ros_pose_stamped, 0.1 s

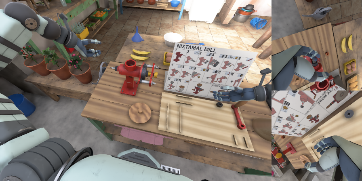R 498 -304 188, 0 100 0, 19 0 -98, 44, tips 12 11 105, 18 68 105, 3 68 105, -10 68 102. L 553 307 291, 61 -75 -25, 0 -31 95, 44, tips 12 -11 104, 20 -67 105, 6 -67 106, -9 -34 55. Base. Camera 124 17 605, 56 13 -82, 23 -97 0
right_pose: {position: {x: 0.4982, y: -0.3037, z: 0.1880}, orientation: {x: -0.705, y: -0.067, z: -0.068, w: 0.702}}
right_gripper: {position: 0.0444}
right_thumb: {thumb_x: 0.0124, thumb_y: 0.0107, thumb_z: 0.1046}
right_index: {index_x: 0.0176, index_y: 0.0676, index_z: 0.1052}
right_middle: {middle_x: 0.0030, middle_y: 0.0678, middle_z: 0.1053}
right_ring: {ring_x: -0.0104, ring_y: 0.0678, ring_z: 0.1023}
left_pose: {position: {x: 0.5531, y: 0.3068, z: 0.2906}, orientation: {x: 0.767, y: 0.190, z: 0.260, w: 0.555}}
left_gripper: {position: 0.0438}
left_thumb: {thumb_x: 0.0122, thumb_y: -0.0108, thumb_z: 0.1045}
left_index: {index_x: 0.0203, index_y: -0.0671, index_z: 0.1053}
left_middle: {middle_x: 0.0056, middle_y: -0.0674, middle_z: 0.1055}
left_ring: {ring_x: -0.0087, ring_y: -0.0343, ring_z: 0.0550}
base: {forward: 0.0000, left: 0.0000, turn_left: 0.000}

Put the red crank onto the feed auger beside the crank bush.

right_pose: {position: {x: 0.4984, y: -0.3035, z: 0.1878}, orientation: {x: -0.706, y: -0.067, z: -0.068, w: 0.702}}
right_gripper: {position: 0.0443}
right_thumb: {thumb_x: 0.0125, thumb_y: 0.0107, thumb_z: 0.1047}
right_index: {index_x: 0.0174, index_y: 0.0676, index_z: 0.1054}
right_middle: {middle_x: 0.0030, middle_y: 0.0683, middle_z: 0.1054}
right_ring: {ring_x: -0.0104, ring_y: 0.0679, ring_z: 0.1023}
left_pose: {position: {x: 0.5532, y: 0.3067, z: 0.2904}, orientation: {x: 0.768, y: 0.190, z: 0.260, w: 0.554}}
left_gripper: {position: 0.0444}
left_thumb: {thumb_x: 0.0123, thumb_y: -0.0111, thumb_z: 0.1045}
left_index: {index_x: 0.0202, index_y: -0.0674, index_z: 0.1052}
left_middle: {middle_x: 0.0056, middle_y: -0.0673, middle_z: 0.1056}
left_ring: {ring_x: -0.0087, ring_y: -0.0342, ring_z: 0.0546}
base: {forward: 0.0005, left: -0.0011, turn_left: -0.002}
